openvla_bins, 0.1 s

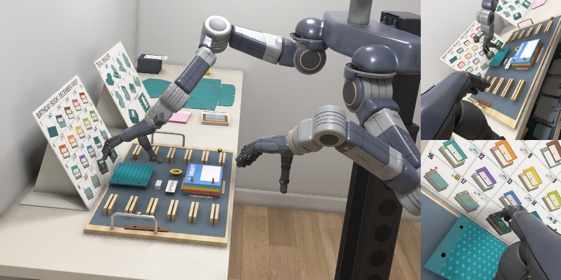R -232 67 1828, -7 94 34, -100 -9 4, 96, tips 13 -35 108, 20 128 109, 4 129 109, -13 122 109, -32 119 90. L 130 82 1455, -25 83 49, 68 51 -52, 96, tips 15 12 123, 21 -106 124, 4 -106 125, -13 -107 122, -28 -104 102. Base. Camera 763, 7 -94 -34

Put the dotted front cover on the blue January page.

128 129 128 128 128 128 255 129 132 131 128 123 132 128 124 132 128 122 133 129 122 136 128 128 128 128 128 128 255 128 128 128 128 128 128 128 128 128 128 128 128 128 128 128 128 128 128
